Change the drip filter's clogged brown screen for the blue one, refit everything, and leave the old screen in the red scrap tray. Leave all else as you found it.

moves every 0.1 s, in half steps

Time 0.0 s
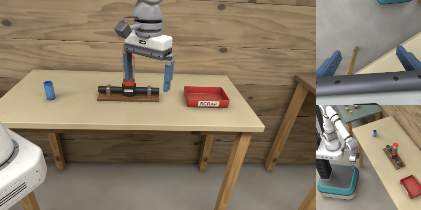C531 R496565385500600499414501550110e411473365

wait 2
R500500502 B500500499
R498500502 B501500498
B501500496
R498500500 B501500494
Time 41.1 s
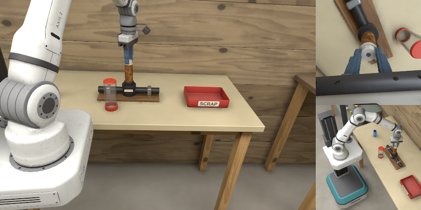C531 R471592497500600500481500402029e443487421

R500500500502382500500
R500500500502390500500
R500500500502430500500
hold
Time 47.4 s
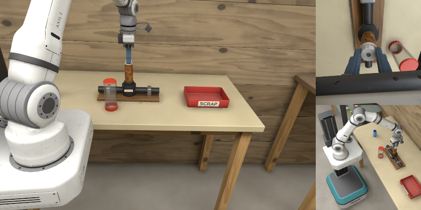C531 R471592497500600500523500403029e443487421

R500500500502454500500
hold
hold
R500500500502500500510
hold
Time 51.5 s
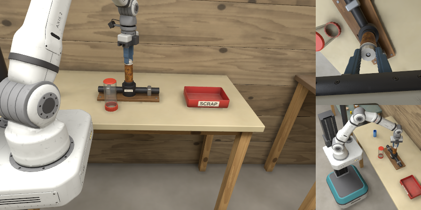C531 R470592497500600500526500597029e443487421

R500498500502382500500
R500498500502384500500
R500498500502384500500
R500498500502384500500
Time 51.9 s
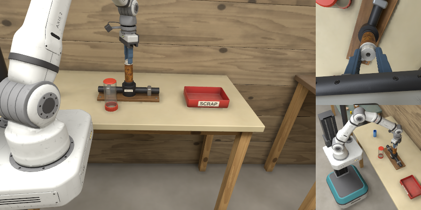C531 R471592497500600499444500583029e443487421

R500498500502382500500
R500498500502382500500
R500498500502384500500
R500498500502384500500
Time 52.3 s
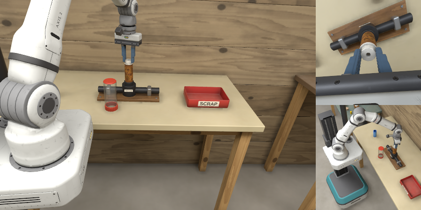C531 R471591497500600500401500512029e443487421

R500498500502384500500
R500498500502382502500
R500498500500382500500
R500498500500384500500
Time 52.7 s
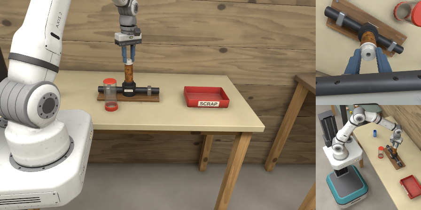C531 R470591497500600500419500441029e443487420

R500498500500384500500
R500498500502382500500
R500498500502382500500
R500498500500384500500
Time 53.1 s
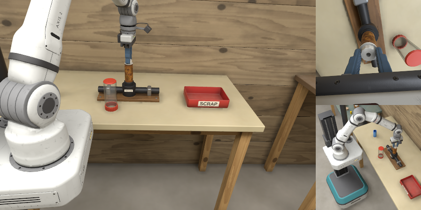C531 R470591497500600500503500400029e443487420

R500498500502392500500
R500498500502430500500
hold
hold
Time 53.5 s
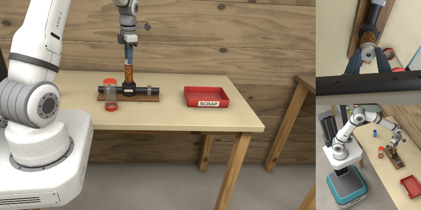C531 R470591497500600500542500409029e443487421

R500500500500500500500
R500500500500500500510
hold
hold
hold
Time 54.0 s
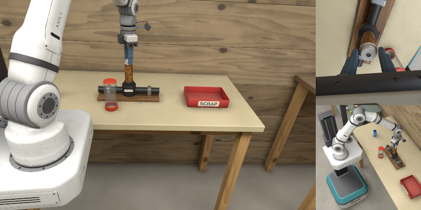C531 R471591497500600500543500410039e443487421

R500498500500508500500
R500498500500546500500
R500500500500590500500
R500500500500612500500
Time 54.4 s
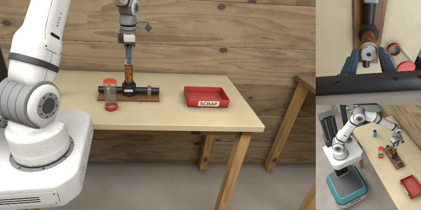C531 R471591497500600500511500401039e443487420

R500500500500616500500
R500500500498618500500
R500500500498618500500
R500500500500616500500
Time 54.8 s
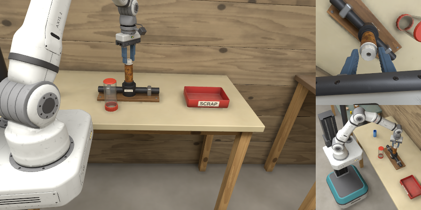C531 R471591497500600500432500427039e443487421

R500500500500616500500
R500498500500618500500
R500500500498618500500
R500500500498616502500
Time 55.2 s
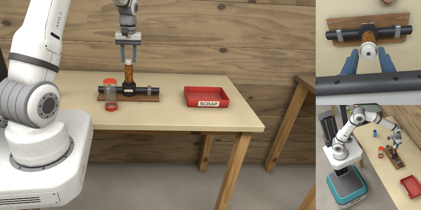C531 R471591497500600500400500493039e443487420

R500500500500616502500
R500500500500618500500
R500498498500618500500
R500500500500616500500
